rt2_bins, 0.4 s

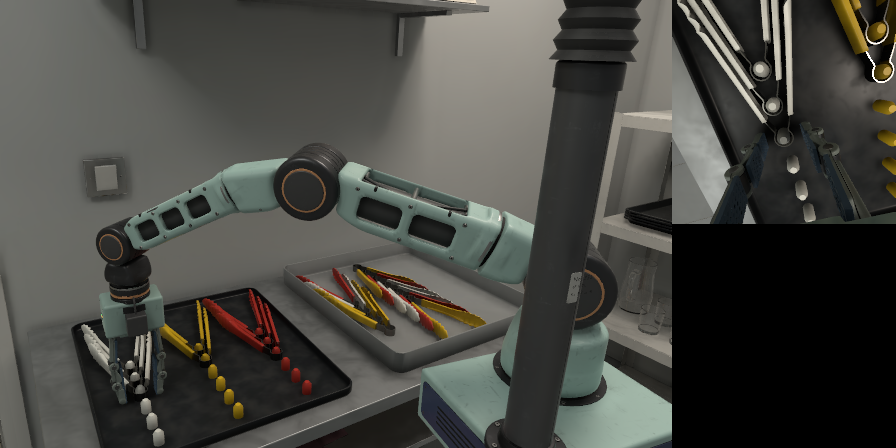R 435 538 31, 1 0 -100, 13 -99 0, 50. Base. Camera -447 525 614, 88 -36 -31, -37 -93 3

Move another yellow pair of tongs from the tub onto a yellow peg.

0 129 120 163 128 128 128 163 128 128 128
